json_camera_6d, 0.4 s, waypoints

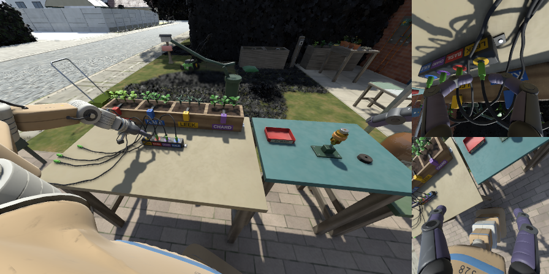R 319 20 190, -4 37 93, 76 61 -21, 126, tips 0 -74 146, 0 74 147. L -321 -16 752, 33 23 92, -85 -36 39, 27, tips 0 22 130, 0 -21 131. Base. Head 29 42. Camera 1361, 0 -74 -67
{"right": {"position": [0.319, 0.020, 0.190], "rotation": [0.645, -0.702, 0.302, 0.763, 0.611, -0.210], "gripper": 0.126, "thumb": [0.000, -0.074, 0.146], "index": [0.000, 0.074, 0.147]}, "left": {"position": [-0.321, -0.016, 0.752], "rotation": [-0.419, 0.905, -0.078, -0.847, -0.358, 0.394], "gripper": 0.027, "thumb": [0.000, 0.022, 0.130], "index": [0.000, -0.021, 0.131]}, "base": [0.000, 0.000, 0.000], "head": [0.498, 0.733]}

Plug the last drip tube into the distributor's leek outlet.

{"right": {"position": [0.319, 0.020, 0.191], "rotation": [0.645, -0.702, 0.301, 0.763, 0.611, -0.209], "gripper": 0.126, "thumb": [0.000, -0.074, 0.146], "index": [0.000, 0.074, 0.147]}, "left": {"position": [-0.321, -0.016, 0.756], "rotation": [-0.411, 0.909, -0.073, -0.847, -0.351, 0.400], "gripper": 0.011, "thumb": [0.000, 0.014, 0.126], "index": [0.000, -0.008, 0.124]}, "base": [0.000, 0.000, 0.000], "head": [0.498, 0.733]}
